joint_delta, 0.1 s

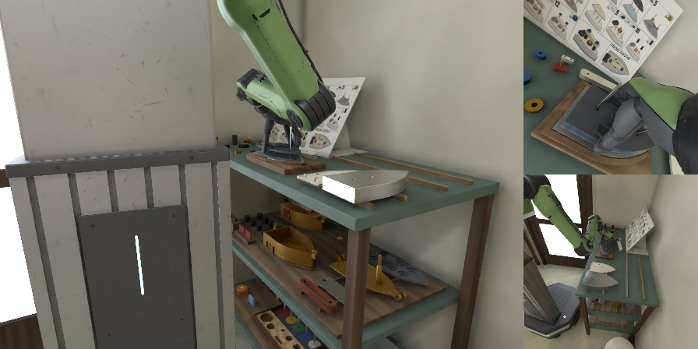R joints -4 36 113 -103 84, 389 -420 851, 0 1 -100, 18 -98 -1, 90, tips 15 -5 125, 21 102 125, 4 98 126, -12 97 122. Torso joints 733. Base. Camera -619 -28 1050, 92 -30 -26, -32 -95 -1

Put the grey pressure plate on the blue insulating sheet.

R497498498507503485t499525502i500488503m500494499r500495500 B500500500
